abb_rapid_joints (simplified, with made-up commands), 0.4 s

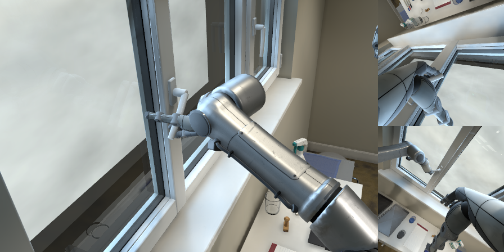R joints -14 147 82 74 121 -109 43, 402 -280 1727, 0 1 -100, 100 0 0, 104, tips 9 -10 133, 25 112 135, 7 113 135, -11 113 131. L joints 126 15 -147 13 -5 53 54, 876 -57 1583, 97 16 -15, -2 74 67, 104, tips 9 10 133, 26 -117 133, 6 -112 135, -11 -115 131. Torso joints 842. Camera 489 510 1967, 42 -76 -50, -89 -46 -6
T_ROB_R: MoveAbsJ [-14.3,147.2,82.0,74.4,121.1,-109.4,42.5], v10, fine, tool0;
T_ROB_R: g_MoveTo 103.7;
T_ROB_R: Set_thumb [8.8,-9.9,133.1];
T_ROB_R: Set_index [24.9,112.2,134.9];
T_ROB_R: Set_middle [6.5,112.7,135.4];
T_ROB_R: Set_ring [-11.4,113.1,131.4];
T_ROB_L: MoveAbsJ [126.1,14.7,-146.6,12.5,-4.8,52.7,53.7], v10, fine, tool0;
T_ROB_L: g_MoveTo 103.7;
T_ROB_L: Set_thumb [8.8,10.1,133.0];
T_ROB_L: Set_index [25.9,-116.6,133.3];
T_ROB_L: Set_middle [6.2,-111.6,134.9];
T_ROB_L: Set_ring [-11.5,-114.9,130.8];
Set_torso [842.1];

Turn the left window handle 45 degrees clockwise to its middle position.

T_ROB_R: MoveAbsJ [-14.6,147.1,81.9,74.3,121.0,-109.3,42.3], v20, fine, tool0;
T_ROB_L: MoveAbsJ [125.7,13.2,-147.3,13.9,-6.1,47.8,56.7], v40, fine, tool0;
T_ROB_L: g_MoveTo 93.2;
T_ROB_L: Set_thumb [8.8,9.9,133.1];
T_ROB_L: Set_index [20.9,-87.8,139.2];
T_ROB_L: Set_middle [6.2,-111.9,135.7];
T_ROB_L: Set_ring [-11.5,-102.2,133.8];
